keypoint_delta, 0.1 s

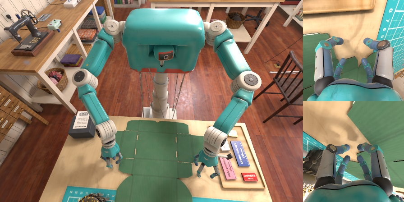R -214 748 163, -3 91 -40, 100 1 -7, 29, tips 0 -21 123, 21 0 123, 0 22 123, -21 0 123. L 237 742 123, -4 91 -41, 65 -29 -70, 66, tips 0 40 123, 40 0 123, 0 -40 123, -40 0 123. Base. Camera 1683, -2 81 58, 100 2 0

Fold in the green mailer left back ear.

R501506499495499501504499500t500500500i500500500m500500500r500500500 L501506500496501504502498497t500500500i500500500m500499500r499500500 B500500500
